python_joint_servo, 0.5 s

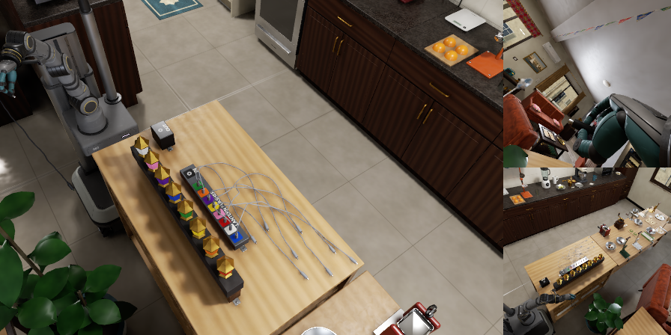R joints 78 8 55 39 -14 49 3, 441 -255 582, 63 -43 -64, 53 -36 77, 3, tips 15 26 90, 16 45 91, 6 38 53. Torso joints 415. Base. Camera 1577 -199 1444, -46 38 -80, 58 81 5
arm.servo_j([1.363, 0.132, 0.953, 0.677, -0.247, 0.863, 0.058])
arm.gripper.move(0.003)
arm.move_thumb(0.015, 0.026, 0.090)
arm.move_index(0.016, 0.045, 0.091)
arm.move_middle(0.006, 0.038, 0.053)
torso.move(0.415)
base.move(0.000, 0.000, 0.000)

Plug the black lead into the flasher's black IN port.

arm.servo_j([1.363, 0.132, 0.953, 0.676, -0.246, 0.864, 0.057])
arm.gripper.move(0.000)
arm.move_thumb(0.014, 0.034, 0.086)
arm.move_index(0.018, 0.034, 0.083)
